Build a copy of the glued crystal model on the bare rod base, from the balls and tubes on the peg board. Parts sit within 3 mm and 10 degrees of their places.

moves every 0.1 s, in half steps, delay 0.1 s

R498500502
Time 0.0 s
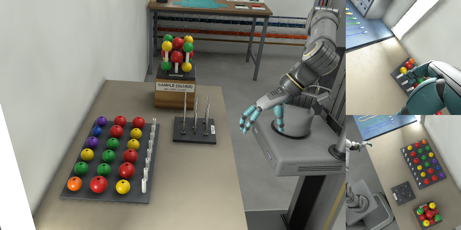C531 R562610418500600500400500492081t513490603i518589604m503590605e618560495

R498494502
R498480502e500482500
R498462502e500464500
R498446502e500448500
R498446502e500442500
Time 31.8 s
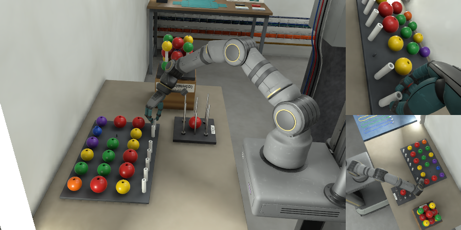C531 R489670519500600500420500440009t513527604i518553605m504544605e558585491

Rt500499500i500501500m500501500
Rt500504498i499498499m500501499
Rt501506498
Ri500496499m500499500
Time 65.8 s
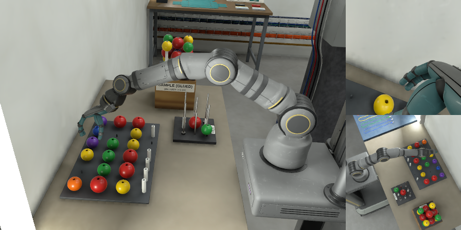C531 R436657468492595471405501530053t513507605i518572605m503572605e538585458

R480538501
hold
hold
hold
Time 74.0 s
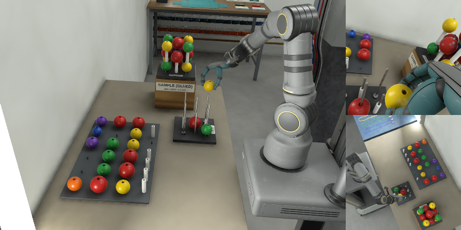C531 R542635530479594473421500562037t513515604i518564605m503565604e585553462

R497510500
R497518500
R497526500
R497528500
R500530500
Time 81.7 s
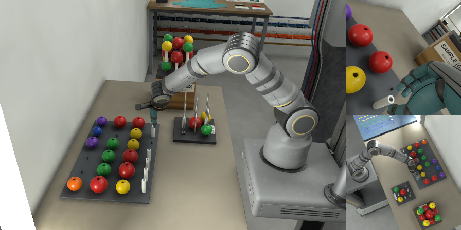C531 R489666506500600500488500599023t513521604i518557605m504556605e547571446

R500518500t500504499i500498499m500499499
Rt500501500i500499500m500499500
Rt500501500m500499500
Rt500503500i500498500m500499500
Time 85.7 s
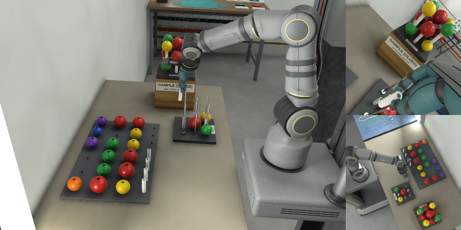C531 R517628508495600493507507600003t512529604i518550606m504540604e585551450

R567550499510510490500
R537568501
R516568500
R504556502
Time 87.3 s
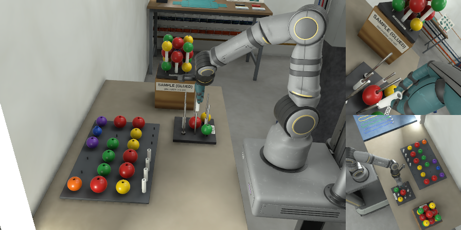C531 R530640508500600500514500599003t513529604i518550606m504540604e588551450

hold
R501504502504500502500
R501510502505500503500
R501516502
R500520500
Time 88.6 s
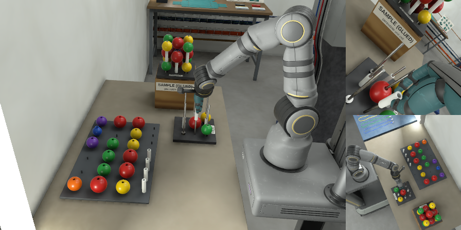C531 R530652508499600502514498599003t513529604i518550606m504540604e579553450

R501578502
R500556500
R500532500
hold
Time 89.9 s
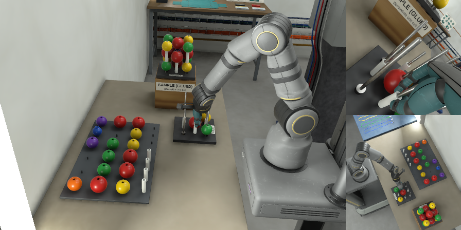C531 R531666508499600502514498599005t513527604i518551606m504540604e566557449

R500452500t500495500i500504500m500507501
R500428500t500497500i500502500m500511501
R498400501t500499500
R498382501
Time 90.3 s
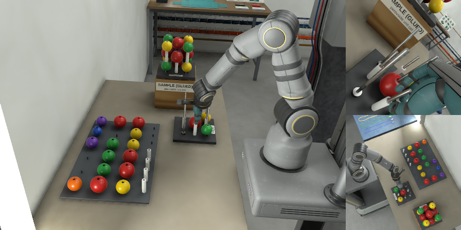C531 R530660508499600502514498599015t512524604i518554606m504548605e571555449

R497380500502500499500m500503500
R491390495500498497500t500499500i500502499m500503500
R469414484502494493500t500493500i500507499m500508500
R442436470501488489500t500487500i500513500m500513500
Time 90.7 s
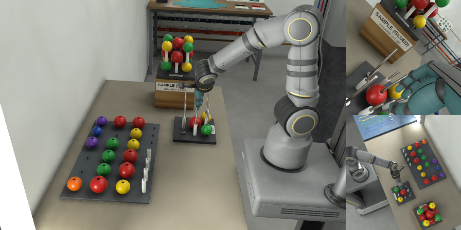C531 R530643508499600503514497599018t513524604i518554605m504554605e586551450

R409460456503482485500t500484500i500516500m500516500
R386480444505478481500
R371498435508472478500
R365514430509470477500
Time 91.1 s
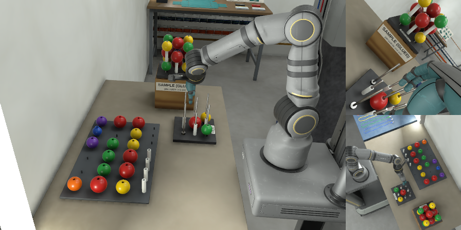C531 R520635503505600504506496600049t512509605i518570605m503570605e583552449

R362524427511466478500
R363534429512464480500
R365540427513462481500
R367546430514460483500
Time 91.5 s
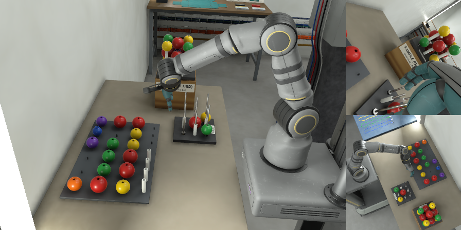C531 R500637493516598511490491599053t512507605i518572605m503572605e566557444

R369550429516460484500
R370554431517460486500
R373558431517460489500
R374562432516462492500
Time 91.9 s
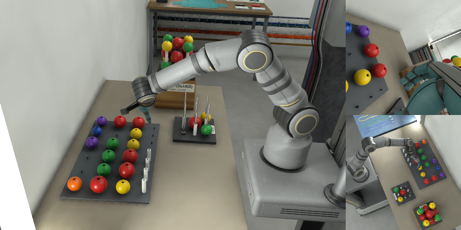C531 R481644483522595522469485594053t512507605i518572605m503572605e551568439

R378568434515462493500
R384570438515466496500
R397570445513470497500
R415566456512474498500
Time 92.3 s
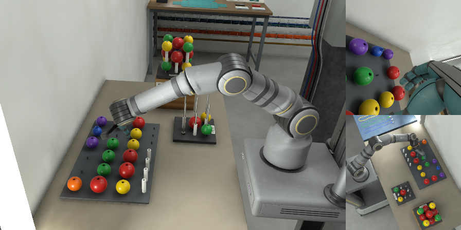C531 R463653473521592534451480585053t512507605i518572605m503572605e540583434

R439556470
R462542482506486501500
R480526491
R490514498
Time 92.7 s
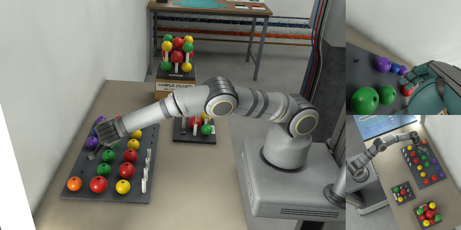C531 R452662467519590540442477578053t512507605i518572605m503572605e534597433

hold
hold
hold
hold
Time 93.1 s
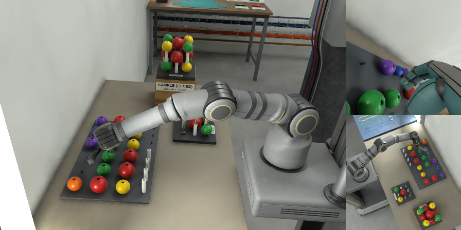C531 R450664467517589542440476577053t512507605i518572605m503572605e533599432

hold
hold
R501498502
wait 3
R501506502
R500516500
R500534500
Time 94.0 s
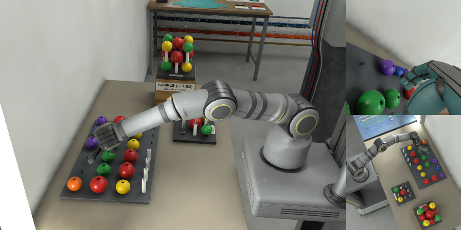C531 R450664467517589542440476577053t512507605i518572605m503572605e533599432

R500548500
R500554500
R501554502t500504500i500496500m500497500
R501542502t500503500i500498500m500499500
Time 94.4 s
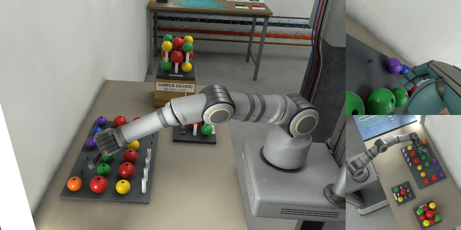C531 R450670467517589542440476577053t512507605i518572605m503572605e532603432

R501530502498500501500t501509500i499495500m500498500
R501518502t500503500i500497500m500497500
Rt500505500i500496500
Rt500510499i500493500m500496500
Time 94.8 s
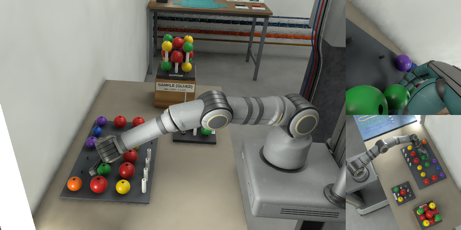C531 R451676467517589541441476577044t513512605i518568605m504570605e532606432

Rt500499500i500498500m500498500
Ri500501500m500495500
hold
Rm500498500
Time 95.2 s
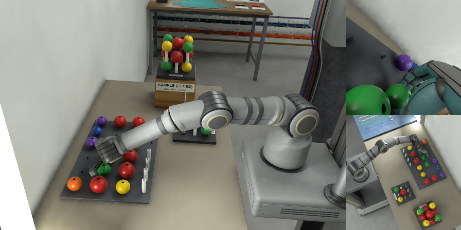C531 R451676467517590541441476577041t513512605i518566605m504565605e532606432

Rt500508499i500496500
R500500500t501514498i500492499m500498499
Rt501518497i500489499m500496499
hold
Rt501516497i499489498m500493499
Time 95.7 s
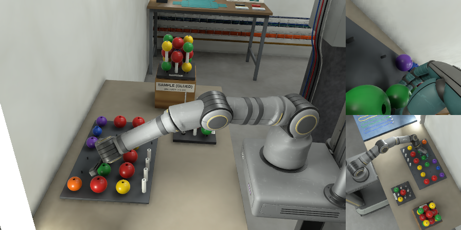C531 R450676466517590541441476577038t513515604i518564605m503565605e532606432

Rt501516497
hold
hold
R501490502
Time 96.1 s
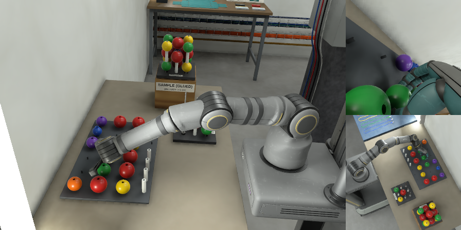C531 R450676466517590541441476577037t513514604i518564605m503564605e532606432

R501480502
R501462502
R501446502
R501426502500502500500
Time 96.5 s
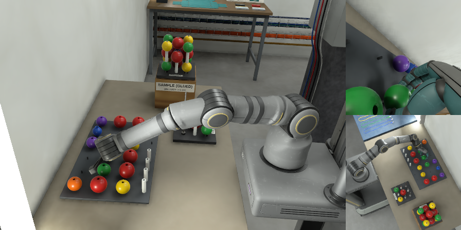C531 R451673466517590541441476577037t513514604i518564605m503564605e532605432

R505410506500504500500
R518402522499512498500
R536400543497520497500
R556404565496532495500
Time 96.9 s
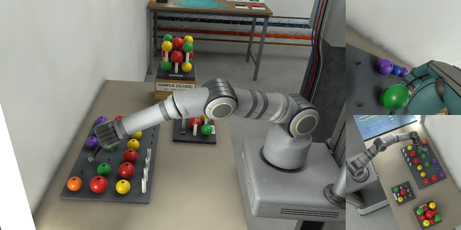C531 R452661468518590540443476578037t513514604i518564605m503564605e534597432

R573406582495540497500
R585412593495546497500
R593418600495550497500
R598426603496554498500
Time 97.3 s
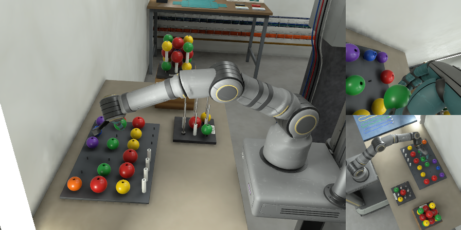C531 R462647479526590534458479589037t513514604i518564605m503564605e537587436

R602434605497556497500
R606440607499556498500
R607448608502556499500
R610456609502554499500
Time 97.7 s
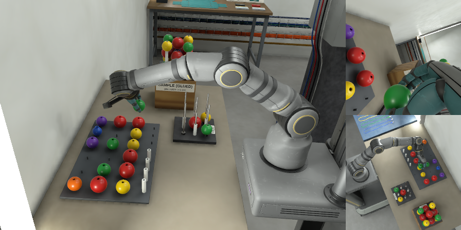C531 R477637494535591524484481597037t513514604i518564605m503564605e541579442

R613464609504552499500
R616472609504550499500
R616480609504546499500
R617492608506542498500
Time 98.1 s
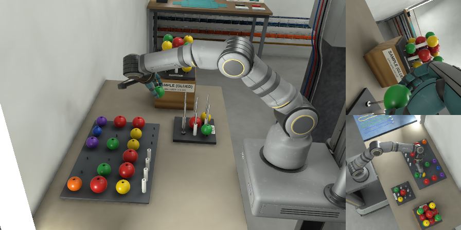C531 R494632510540590515510479597037t513514604i518564605m503564605e545574447

R616502606506536498500
R607512596506526498500
R595520580
R571522558
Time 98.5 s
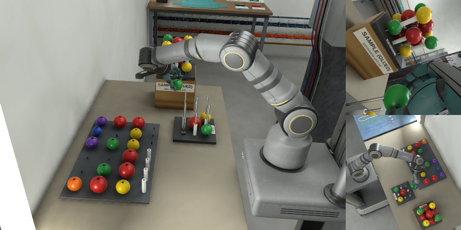C531 R511632525543590510527476593037t513514604i518564605m503564605e547571453

R549522540
R526514522
hold
R505504503
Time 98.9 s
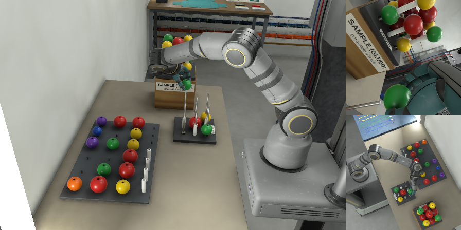C531 R518635531544589510529476593037t513514604i518564605m503564605e549570455

hold
hold
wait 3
R498506501
R497514500
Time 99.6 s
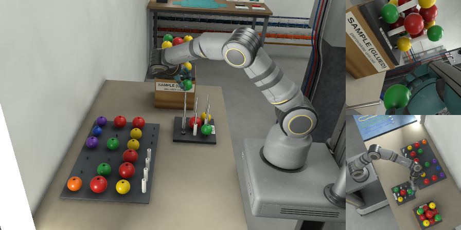C531 R519636531544589510529476593037t513514604i518564605m503564605e549570455

R497520500
R497524500
R497528500
R500534500
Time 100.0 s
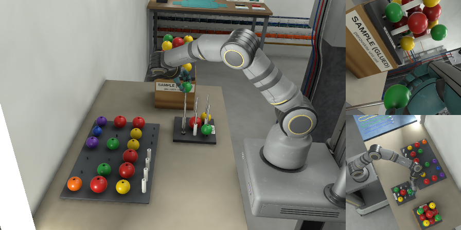C531 R519639531544589510529476593037t513514604i518564605m503564605e548571455

R500550500e488514510
R500564500e482522512
R500580500
R500592500
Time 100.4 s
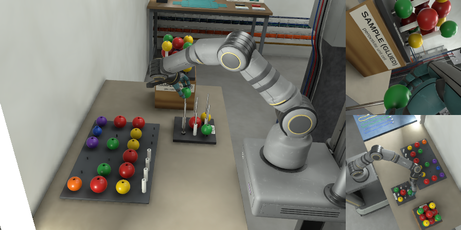C531 R518646531544589510529476593037t512514604i518564605m503564605e547573456

R500598500
R500600500
R500596500
R500586500498500501500
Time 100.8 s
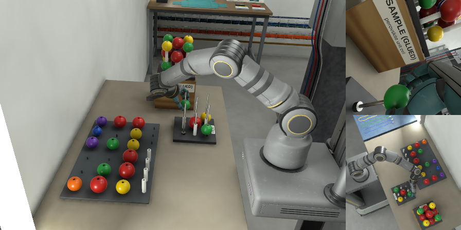C531 R518660531544589510529476593037t512514604i518564605m503564605e542579458

R500566500
R500546500
R500526500
hold
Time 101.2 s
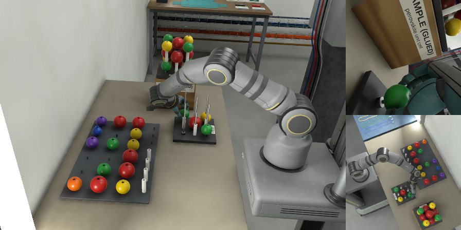C531 R518670531544589509529476593037t512514604i518564605m503564605e538585459

hold
hold
Rt500517497m501494498
hold
Rt500513498i500492499m501495499
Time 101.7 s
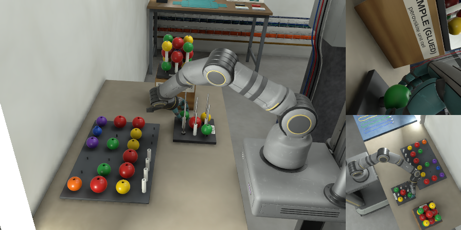C531 R518672531543590509529476593037t512514604i518564605m503564605e538586459

R500496500t500504500i500497500m500498500
R500494500t501500500i500501500m499500500
R500492500t501499500i500501500m499501500
R500490500t500498500i500502500m500502500
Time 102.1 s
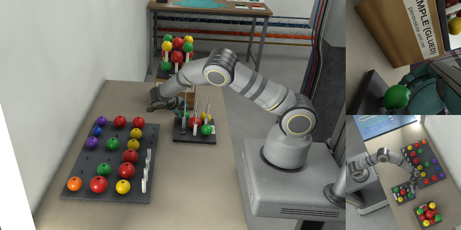C531 R518671531543590509529476593039t512513605i518564605m503565605e538586459

R498484501t500498500i500502500m500503500
R498474501t500496500i500504500m500504500
R500450500
R500426500t500498500
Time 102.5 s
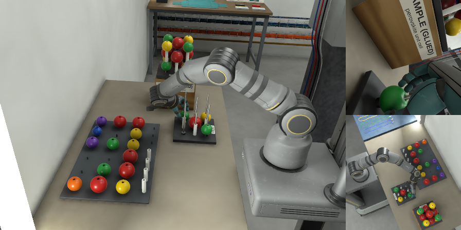C531 R518669531543590509529476593044t512511605i518567605m503568605e539585459

R501396502
R501374502
R500364500
R499366498
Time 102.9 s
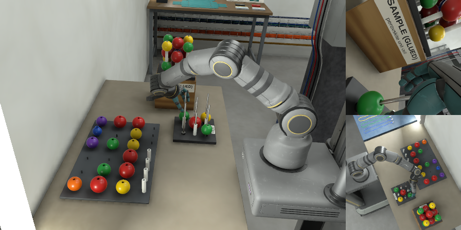C531 R518657531543590509529476593048t512509605i518569605m503570605e543578457

R489382493502496499500m501500500
R476404483502488499500t500498500i500503500m501502500
R449434467502476499500
R422460450499466498500m500502500
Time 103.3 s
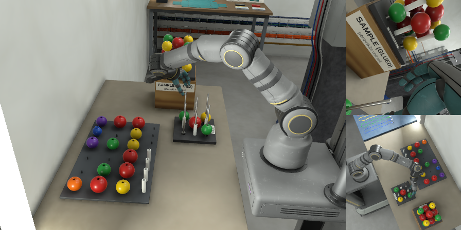C531 R517638530543590510527476593049t512508605i518570605m504570605e549570455

R406488440499456498500
R400508435499452498500
R401526436500448500500
R405536438500448500500
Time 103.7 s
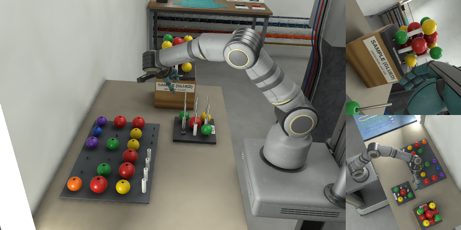C531 R505634523541589518509476597052t512507605i518572605m504572605e549569451

R409546440500446500500
R413554442500446500500
R416560445500446500500
R420566447498448501500
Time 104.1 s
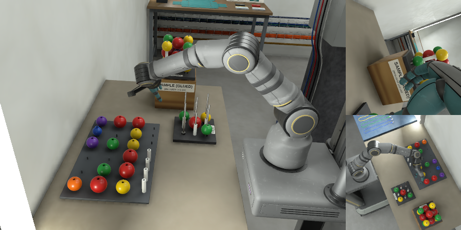C531 R491640514535589529482476595053t512507605i518572605m504572605e547571447

R421574448500448503500
R422582450500448503500e476530486
R432588455500452503500
R444586463498458501500
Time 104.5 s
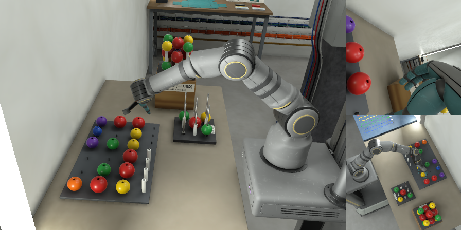C531 R479650507526589537458476587053t512507605i518572605m504572605e544575444

R461572475498470501500
R477554485498480501500
R489534493
hold
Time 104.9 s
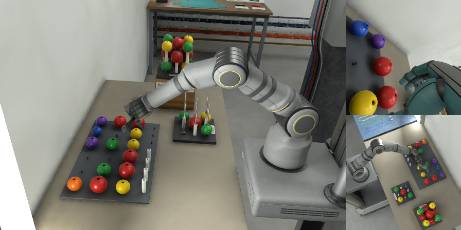C531 R471662502518589541443476578053t512507605i518572605m504572605e541580442

hold
R501502502500498500500
R501500502
hold
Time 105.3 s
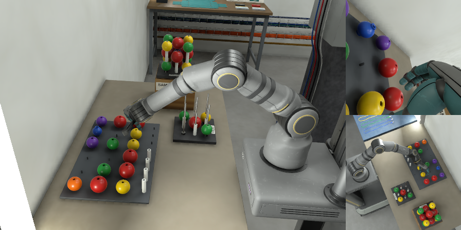C531 R471664502517590541441476577053t512507605i518572605m504572605e540581442

hold
R500506500
R500516500
R500534500
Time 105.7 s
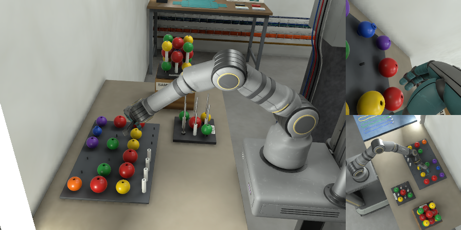C531 R471664502517589541441476577053t512507605i518572605m504572605e540581442

R501548502
R501556502
R501554502t500502500i500497500m500497500
R500544500t500504500i500495500m500495500
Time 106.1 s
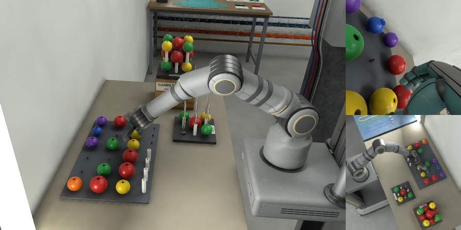C531 R471671502517589541441476577053t512507605i518572605m504572605e538584441

R500532500t500501500i500499500m500499500
Rt501505500i500497500m500499500
Rt500501500m500498500
Rt500503500m500498500
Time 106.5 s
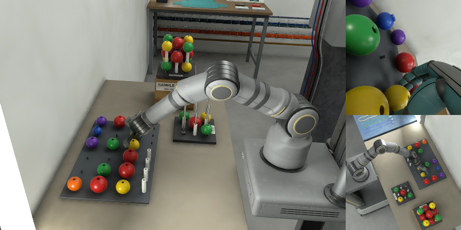C531 R471676502517589541441476577046t513511605i518568605m504569605e536588441

Rt501509499i499494499m500496499
Rt500504500i500495500m500496500
Rt500499500i500495500m500495500
Rt500501500i500500501m500501500
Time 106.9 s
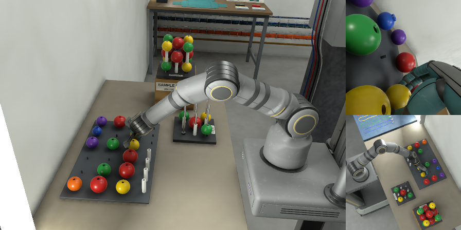C531 R471676502517589541441476577040t513513605i518565605m504565605e536588440

Rt500508499i500497500m500500499
Rt501516497i500494498m500498499
Rt501518497i499490498m500495499
hold
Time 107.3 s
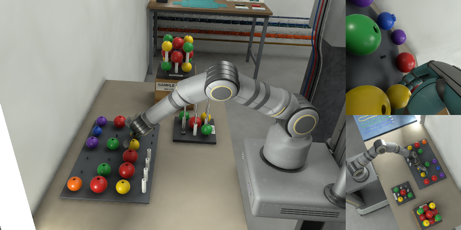C531 R471676502517589541441476577038t513514604i518564605m504565605e536588440

Rt502517497i499489498m500494499
hold
hold
R501490502
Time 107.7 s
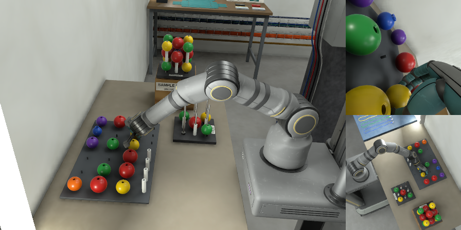C531 R471676502517589541441476577037t513514604i517564605m503564605e536588440

R501480502
R501464502
R500446500
R501424502
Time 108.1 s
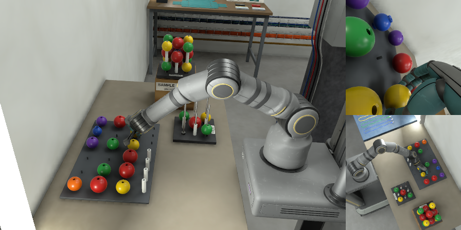C531 R471673502517589541441476577037t513515604i517564605m503564605e537587441

R507404502497502500500
R526390507493508498500
R550382511488512495500
R577382514486516493500
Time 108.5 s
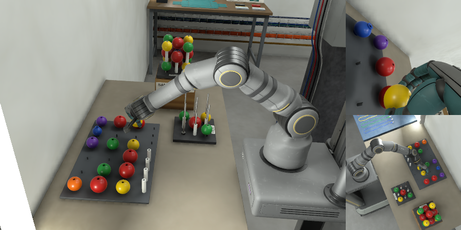C531 R473660502518590540442477578037t513515604i517564605m503564605e541579442

R598386515486518493500
R615396517491518495500
R626406518495518497500
R635422519502516499500t500517497
